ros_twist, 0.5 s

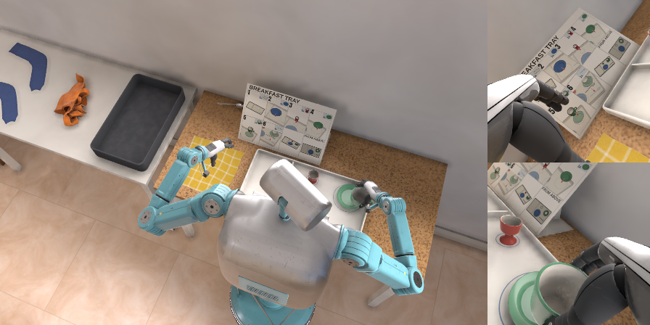R 404 -242 107, -6 31 -95, 91 41 8, 66, tips 14 3 126, 21 86 126, 4 84 125. L 348 371 193, 23 -11 -97, -88 40 -26, 96, tips 15 12 123, 21 -106 124, 4 -106 125. Base. Camera -419 -98 1847, 41 20 -89, 36 -93 -4

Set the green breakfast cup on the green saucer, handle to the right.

right_twist: {linear: {x: 0.038, y: 0.051, z: 0.002}, angular: {x: -0.01, y: -0.01, z: 0.17}}
right_gripper: {position: 0.052}
right_thumb: {thumb_x: 0.000, thumb_y: 0.000, thumb_z: 0.000}
right_index: {index_x: 0.000, index_y: 0.000, index_z: 0.000}
right_middle: {middle_x: 0.000, middle_y: 0.000, middle_z: 0.000}
left_twist: {linear: {x: 0.000, y: 0.000, z: 0.000}, angular: {x: 0.00, y: 0.00, z: 0.00}}
left_gripper: {position: 0.096}
left_thumb: {thumb_x: 0.000, thumb_y: 0.000, thumb_z: 0.000}
left_index: {index_x: 0.000, index_y: 0.000, index_z: 0.000}
left_middle: {middle_x: 0.000, middle_y: 0.000, middle_z: 0.000}
cmd_vel: {linear: {x: 0.000, y: 0.000}, angular: {z: 0.000}}
